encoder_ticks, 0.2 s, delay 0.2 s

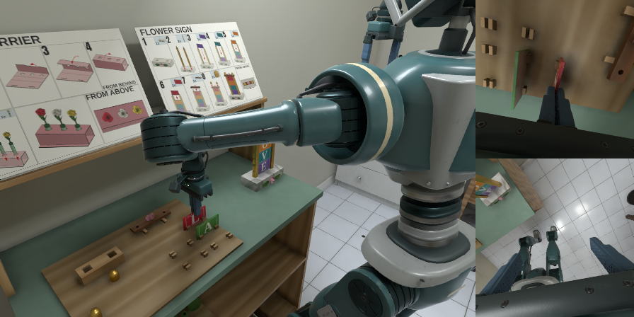R joints 144 51 -112 112 -53 98 -123, 355 -219 465, 0 0 -100, 0 -100 0, 110. L joints 75 69 -107 97 -100 61 -38, 404 396 58, 0 0 -100, 93 36 0, 3. Torso joints 441. Base. Camera -320 621 639, 79 -40 -47, -45 -89 1
3682,2628,770,3322,1450,3162,649,110,2902,2834,834,3147,912,2738,1614,3,441,0,0,2048

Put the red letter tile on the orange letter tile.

3679,2630,768,3327,1447,3157,650,110,2945,2852,834,3179,923,2778,1619,0,444,0,0,2048
